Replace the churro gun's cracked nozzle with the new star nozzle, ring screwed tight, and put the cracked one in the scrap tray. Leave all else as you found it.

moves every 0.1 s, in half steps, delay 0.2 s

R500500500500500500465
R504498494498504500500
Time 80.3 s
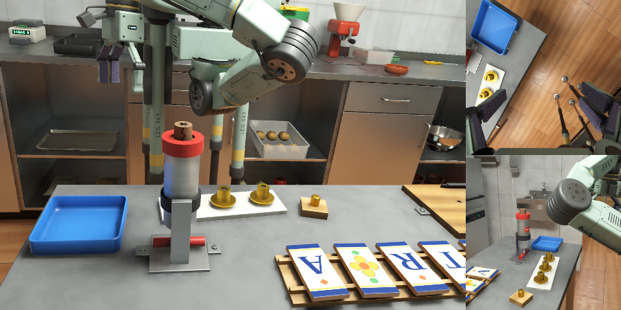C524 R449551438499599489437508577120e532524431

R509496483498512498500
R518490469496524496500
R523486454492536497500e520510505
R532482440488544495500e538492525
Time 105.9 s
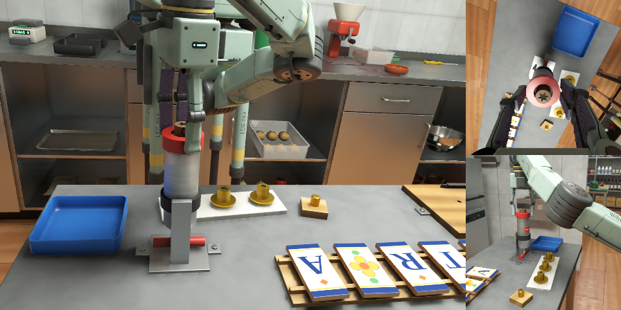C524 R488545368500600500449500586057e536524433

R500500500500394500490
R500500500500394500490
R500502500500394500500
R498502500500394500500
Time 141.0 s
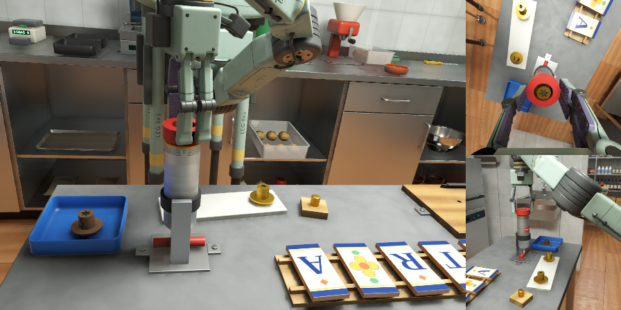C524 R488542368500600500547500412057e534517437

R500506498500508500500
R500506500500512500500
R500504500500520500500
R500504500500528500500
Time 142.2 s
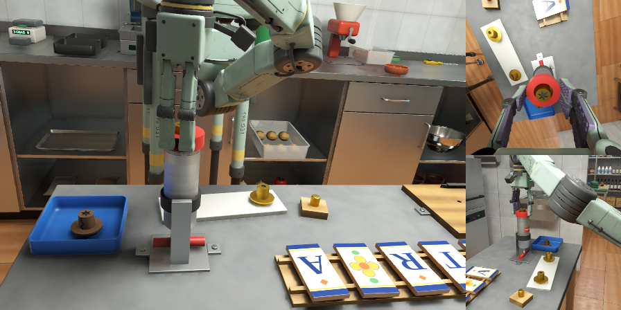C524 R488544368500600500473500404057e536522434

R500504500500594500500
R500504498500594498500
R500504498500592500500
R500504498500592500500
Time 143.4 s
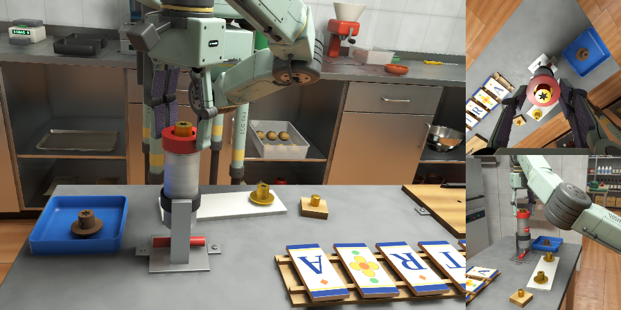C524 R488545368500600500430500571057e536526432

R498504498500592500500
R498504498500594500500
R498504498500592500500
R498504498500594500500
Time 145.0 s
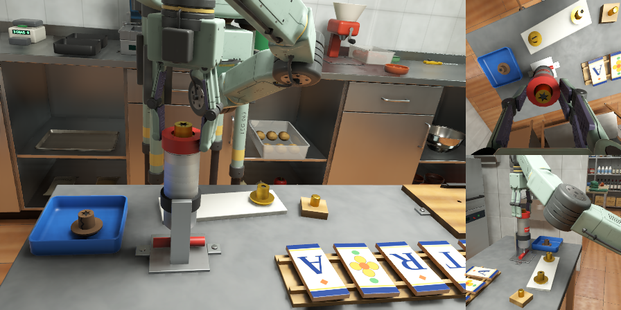C524 R488545368499600500594500466057e537527431

hold
R500500500500500500500
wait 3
R500502500500498498510
R500504500502492498500e498488506
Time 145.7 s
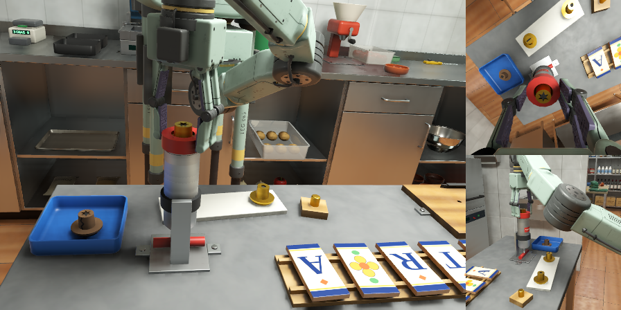C524 R488545368499600500593500464057e537527431

R500504500502474498500
R500500500500454500500
R500500500500428500500
R500500500500406500500
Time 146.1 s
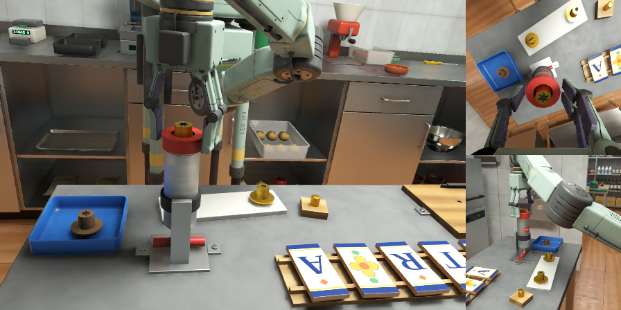C524 R488546368500600501599500489067e536524433

R500500500500396500500
R500500500500394500500
R500500500500392500500e497476518
R500498500498394500500
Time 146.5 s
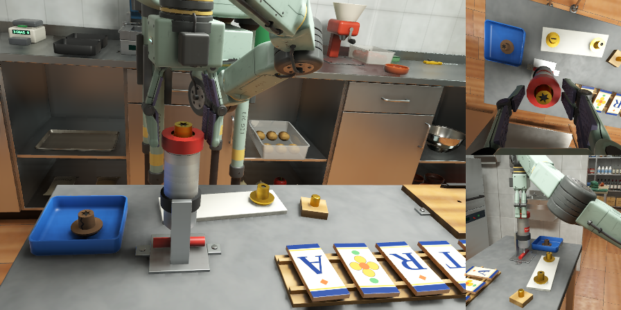C524 R488546368500600501585499553067e536521435

R500498500498394500500e500494506
R500500500500394502500
R500502498500394502500e504506496
R500500500500396500500
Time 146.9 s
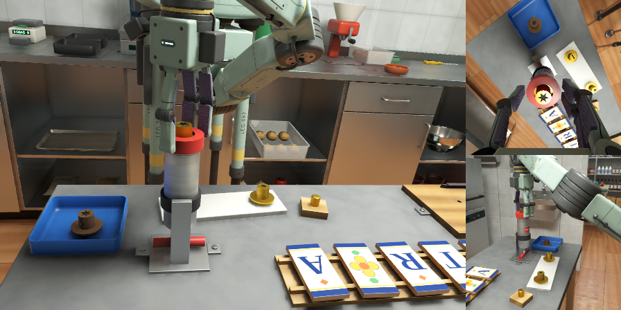C524 R488546368499600500521500598067e536518437

R500500500500394500500e502502498
R500500500500394500500e502504498
R500502500500394500500
R500500500500394500500e500502500
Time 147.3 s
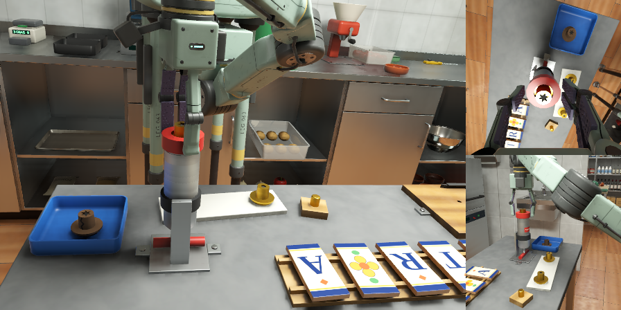C524 R488546368499600500446500584067e536519437

R500498500500396500500
R500502500500396500500e502504498
R500500500500392500500
R500500500500394500500e500502498
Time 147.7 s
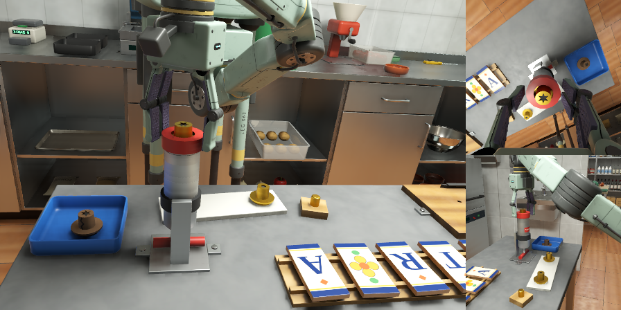C524 R488546368500600500402500521067e536518437

R500498500500394500500e500504498
R500500500500396500500e500500500
R500500500500396500500e500502500
R500500500500396500500
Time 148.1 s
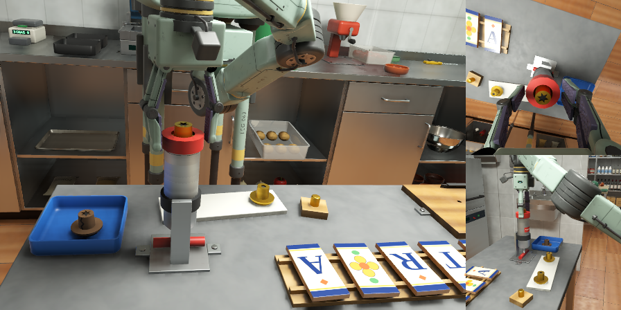C524 R488546368500600500423500436067e536518437

R500502500500394500500e498498500
R500500500500394500500e500502498
R500500500500394500500
R500500500500398500500e497488508
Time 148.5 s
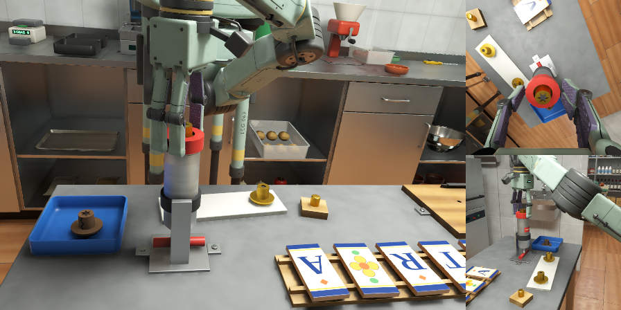C524 R488546368501600500491500400067e536518437

R500498500498418500500
R500500500500440500500e500498502
R500500500500466500500
hold
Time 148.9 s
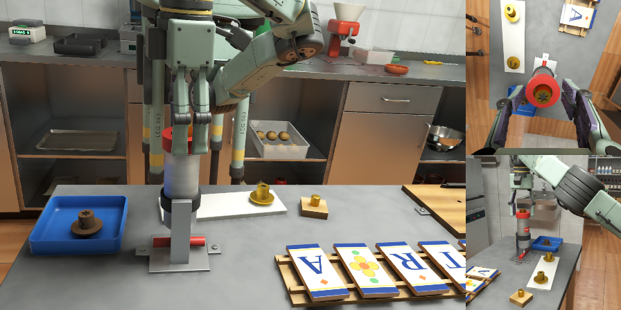C524 R488546368501600500545500410067e535516438

hold
R500500502500504500479
R500498502500508502500
R500498502500524502500
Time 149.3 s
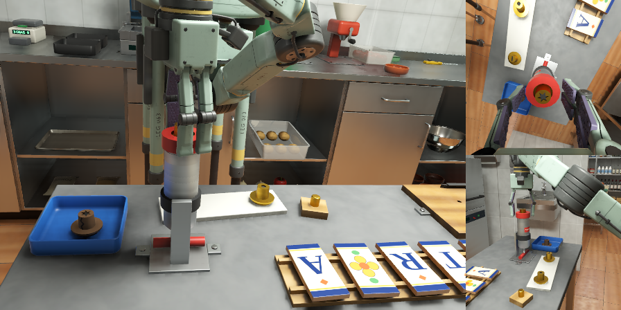C524 R488546368501600500546499411066e535516438

R500500500500546500500
R500500500500574500500
R500500500500594500500
R500500500500604500500
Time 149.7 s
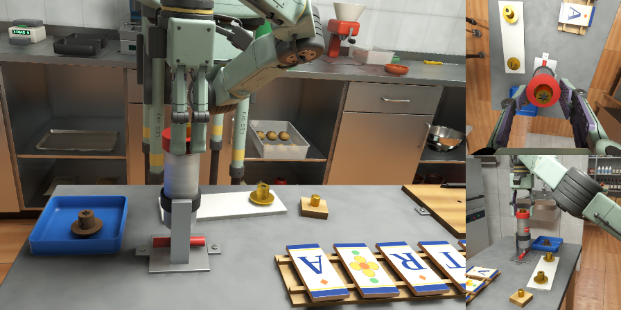C524 R488545368500600500514500401057e536518437

R500500500500606500500
R500500500500606500500
R500500500500606500500e499524484
R500500500500606500500
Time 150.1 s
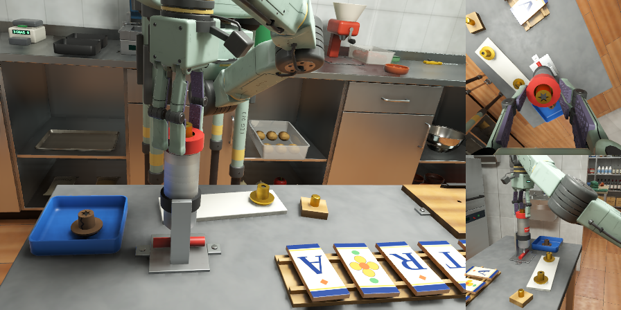C524 R488546368500600500433500426056e537522434

R500500500500606500500
R500500500500604500500e500502498
R500500500500606500500
R500500500500606498500e500498502
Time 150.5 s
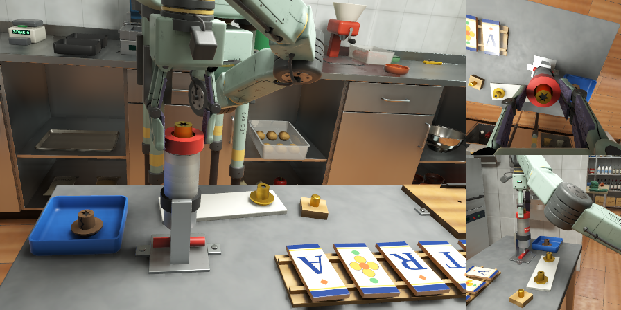C524 R488546368500600500401500486056e537526432

R500500500500606500500e500496502
R500500500500608500500e500496502
R500500500500606500500
R500498500500604500500e500500502
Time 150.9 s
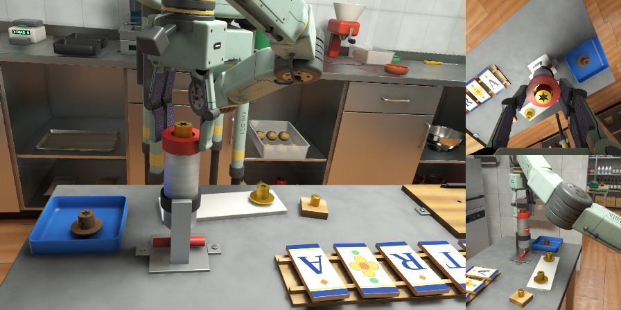C524 R488546368500600500421500561056e537525432

R500498500498606500500e500496504
R500498500498606500500e500498502
R500498500500608500500e500498502
R498498500500604500500
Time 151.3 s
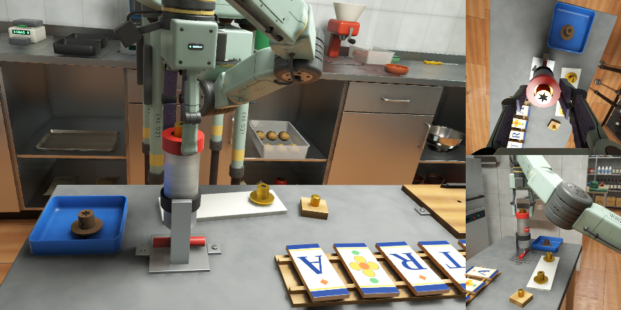C524 R488546368499600500488500599056e537526432

R500498500498606500500e500498500
R500498500498606500500e500494504
R500498500500606500500e500496504
R500498500500608500500e500498500
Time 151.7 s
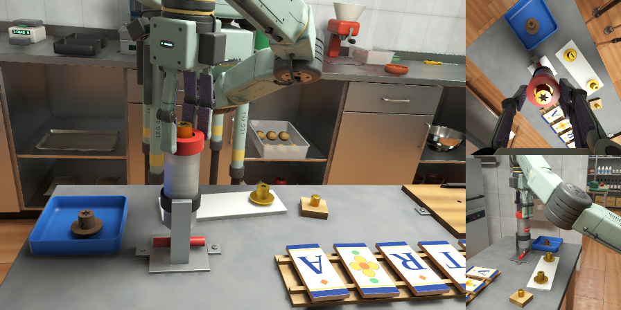C524 R488546368500600501561500579056e537525432

R500498500498608500500e500498500
R500498500498606500500e502500502
R500498500500604500500e500500500
R500498500500584500500
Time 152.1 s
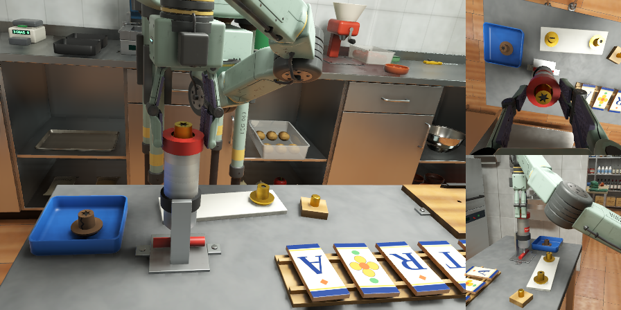C524 R488546368500600500599500511056e537525432

R500498500500560500500e500498502
R500498500500532500500
hold
hold
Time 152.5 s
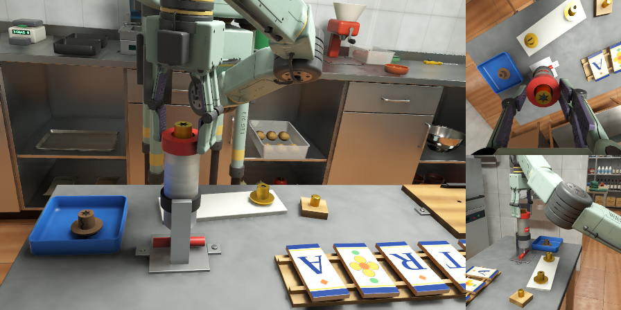C524 R488546368500600500593500464056e537525432

hold
R500498500500498500510
R500498500500492500500
R500498500500474500500
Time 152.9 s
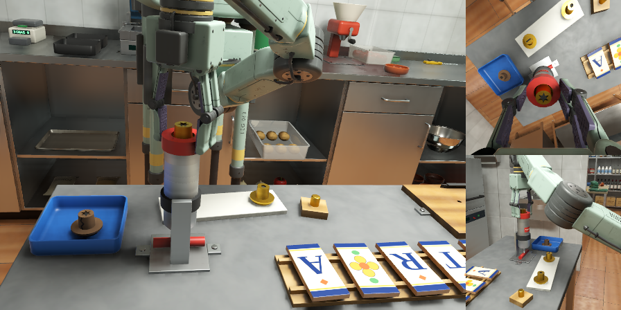C524 R488546368500600500594500465058e537525432

R500500500500454500500
R500500500500426500500
R500500500500406500500
R500500500500398500500
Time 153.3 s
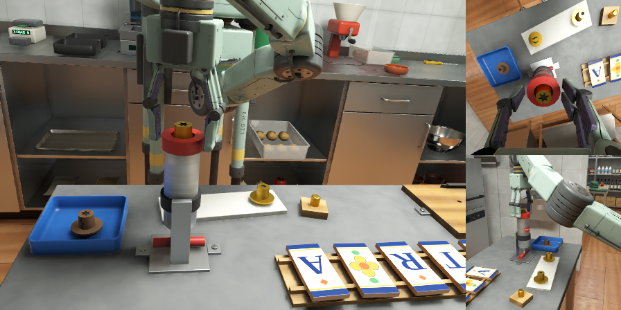C524 R488546368500600500600500508067e536523433

R500500500500394500500
R500500500498392500500
R500500500498392500500
R500500502500392502500e500494506
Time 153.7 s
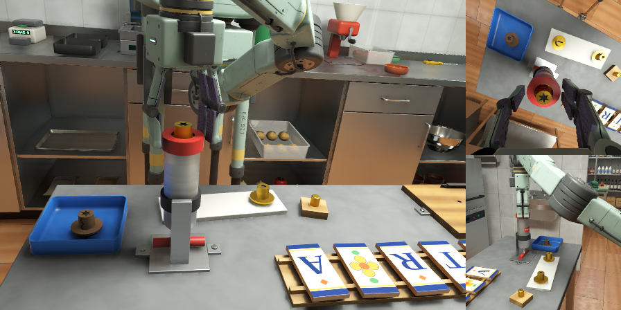C524 R488546368500600500573500569067e536519436

R500500500500394502500
R500500500500394500500e502504498
R500498500500394500500
R500500500500396500500e500502498
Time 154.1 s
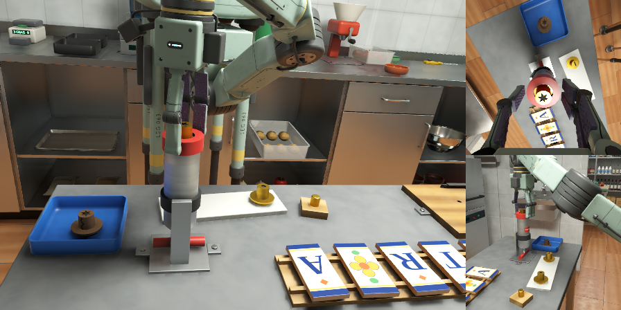C524 R488545368500600500501500600067e536518437

R502500500500394500500e500502500
R500500500500394500500e500500502
R500500500500392500500e500502498
R500500500500394500500
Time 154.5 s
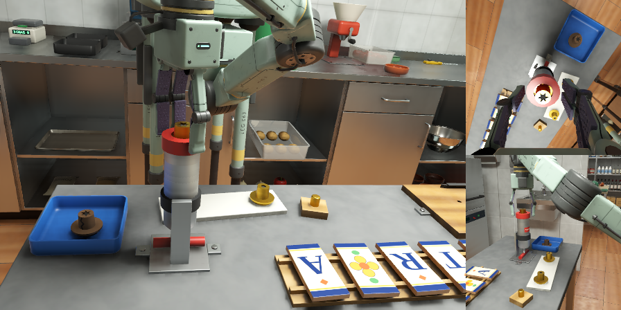C524 R488545368500600500423500564067e536518437

R500502500500394500500e502502498
R500500500500394500500
R500500500500394500500e500502498
R500498500500394500500e500504498
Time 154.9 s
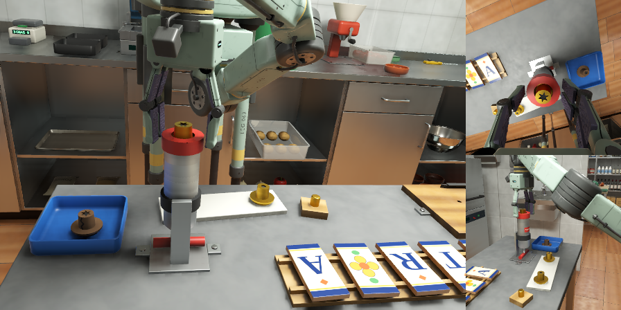C524 R488546368500600500400500500067e536518437

R500500500500394500500e500500500
R500500500500394500500e500502500
R500500500500394500500
R500500500500394500500e500498502
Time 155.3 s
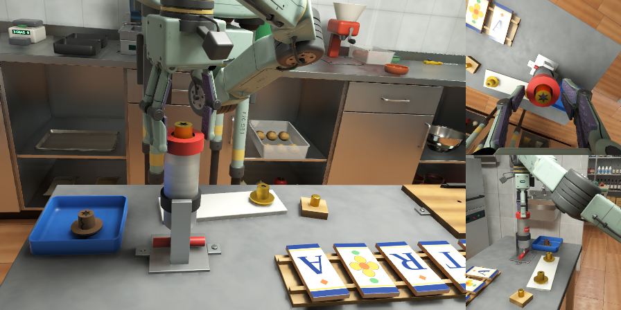C524 R488545368500600500430500429067e536518437

R500500500500394500500e502502500
R500500500500396500500
R500500500500398500500e497488508
R500498500500416500500
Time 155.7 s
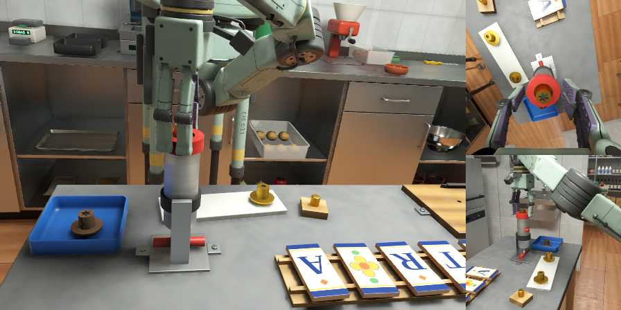C524 R488546368500600500501500400067e536517437

R500500500500438500500e500500500
R500500500500466500500
hold
hold
